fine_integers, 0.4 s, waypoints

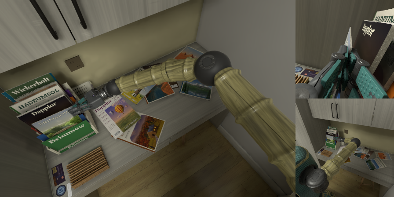R 864 255 264, -9 99 -6, 100 9 -3, 3. Base. Camera 340 66 909, 52 -20 -83, -46 -89 -7
86398,25541,26426,-11975,-12708,-10891,255,0,0,0

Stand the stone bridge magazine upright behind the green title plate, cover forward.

86370,25501,25520,-11940,-12669,-10911,43,-2,0,-1
